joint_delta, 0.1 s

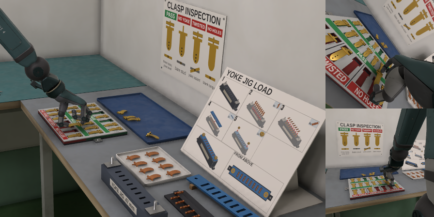R joints 78 3 141 -1 -14, 153 -400 26, -13 -6 -99, 40 -92 0, 25, tips 16 19 107, 17 74 107, 6 44 65. Torso joints 475. Base. Camera -1359 -509 672, 93 -11 -35, -10 -99 6

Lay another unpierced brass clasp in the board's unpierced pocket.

R514489523493496485t500503499i500496499m500500500
